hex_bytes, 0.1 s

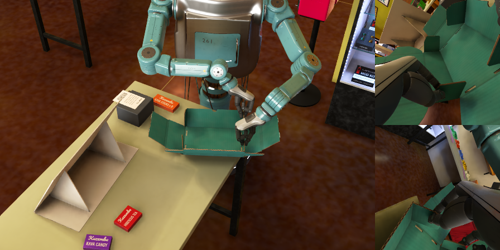R 218 1307 1359, -1 94 -33, 99 -4 -15, 0, tips 16 40 125, 17 51 126, 7 45 63. L 206 1307 1209, -1 98 -18, 99 3 10, 0, tips 13 -40 123, 17 -51 125, 6 -45 63. Base. Camera 1385, 0 71 71, 100 1 0

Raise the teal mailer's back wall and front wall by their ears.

7AF80383F8068057EFFFF80080080080080080080080080086080680C7F9860822FFA800800800800800800800800800800800800
